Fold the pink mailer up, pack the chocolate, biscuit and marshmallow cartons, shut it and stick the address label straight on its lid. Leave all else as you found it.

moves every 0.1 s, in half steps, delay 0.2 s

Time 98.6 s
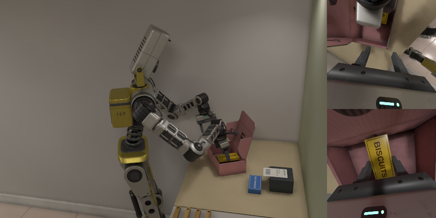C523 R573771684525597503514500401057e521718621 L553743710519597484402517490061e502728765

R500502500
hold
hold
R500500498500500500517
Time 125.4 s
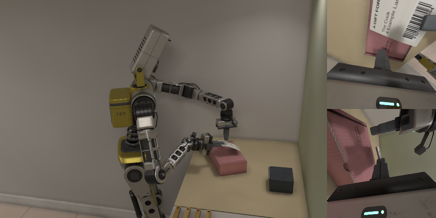C523 R565745682592521534519402508000e474737604 L575750703500600500401500484000e527693757

R492530499 L510506473490500497500
R492528497 L516508453482502495500e499504484
R492526497 L521510440475502492500e499508482
R494520500 L523514436473500492500
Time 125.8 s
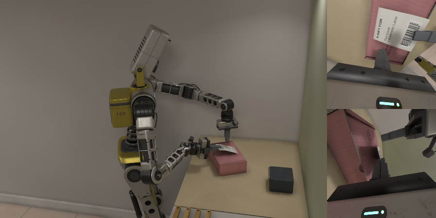C523 R563752682592520534519402507000e469738606 L577751697502600492401501485000e527693755

R498512500 L521518442474500494500
L513526461484500495500
R500502500 L505532484
L500528498
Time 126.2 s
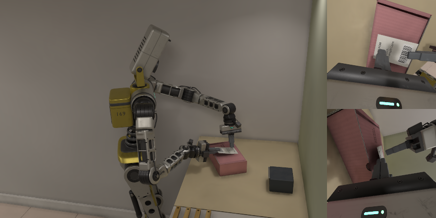C523 R562755682592521534519402507000e468739606 L581755685507597476401503485000e527697750

L500518500
R498500500 L500512502
L500514502500500500500
hold
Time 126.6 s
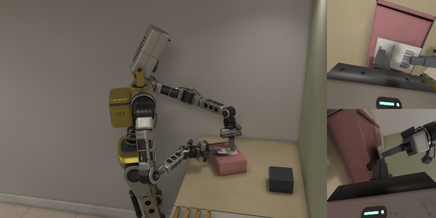C523 R562755682592520534519402507000e468739607 L581758685508597475401504485000e526698749

hold
R500496500
R500492500
R498490500
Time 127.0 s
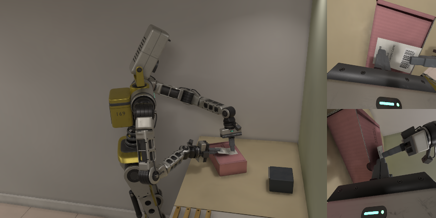C523 R562755682592521534519402507000e468739607 L581758685508596475401504485000e526699749

R498490500500498500520
hold
hold
hold
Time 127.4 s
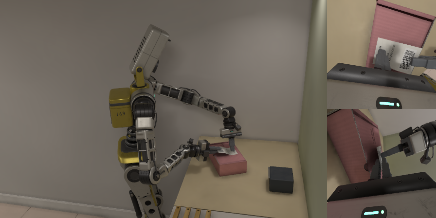C523 R562753682591520535519402507020e468738606 L581758685508596474401504485000e526699749

R500500500
R492498497
R483496491 L500510504
R470490479 L500500504
